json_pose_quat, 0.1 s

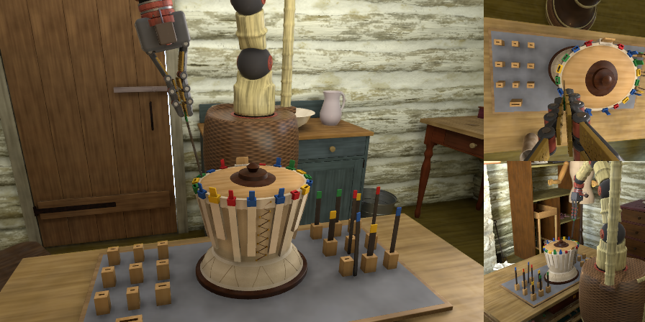R 472 -427 439, 3 20 -98, 15 97 21, 2. Base. Camera 1141 -642 551, -84 44 -32, 47 88 0
{"arm": {"position": [0.472, -0.427, 0.439], "rotation": [0.008, 0.074, 0.992, 0.103], "gripper": 0.002}, "base": [0.000, 0.000, 0.000]}

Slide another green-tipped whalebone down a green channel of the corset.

{"arm": {"position": [0.471, -0.432, 0.436], "gripper": 0.000}}
